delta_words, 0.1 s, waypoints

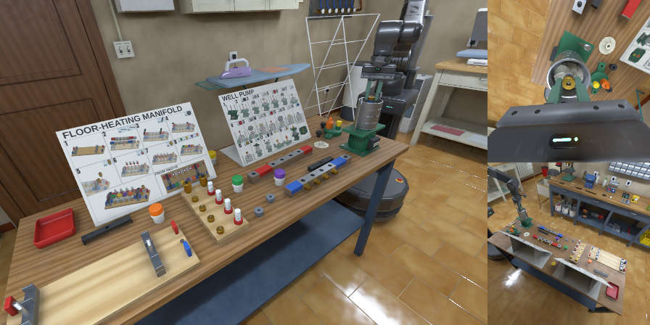R 502 285 932, 0 100 0, -90 0 43, 24. Base. Camera 1297, -2 52 85, 100 4 0

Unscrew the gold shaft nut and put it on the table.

R right 0 ccw 38 close 24 B500500500
